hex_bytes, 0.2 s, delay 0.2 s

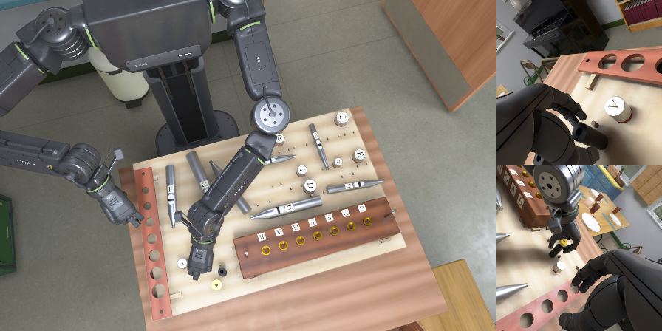R -303 939 205, 0 100 0, 62 0 -78, 35, tips 13 16 104, 20 63 105, 5 63 105, -8 34 56, -18 33 50. L -145 1074 90, 0 100 0, 24 0 97, 35, tips 13 -16 105, 20 -63 105, 5 -63 105, -8 -34 56, -18 -33 50. Base. Camera 1133, -1 94 33, 100 1 0

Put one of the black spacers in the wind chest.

800800800800800800904800800800800800800800800800800800800800800800800800800800800800A6E7FE7B08008008467FF80083F7F7800800800800800800800800800
